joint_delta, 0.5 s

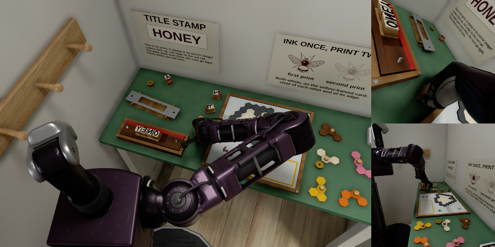R joints 100 61 -135 131 25 -47 85, 418 -179 21, 0 0 -100, 96 28 0, 13, tips 13 20 105, 13 55 106, 5 37 62, -8 34 55, -18 33 50. Torso joints 674. Base. Camera -140 -249 980, 54 11 -84, 4 -99 -10

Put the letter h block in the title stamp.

R536535547532598472419487t500510498i501491498m500500494r500500496l501500497 T502 B500500500
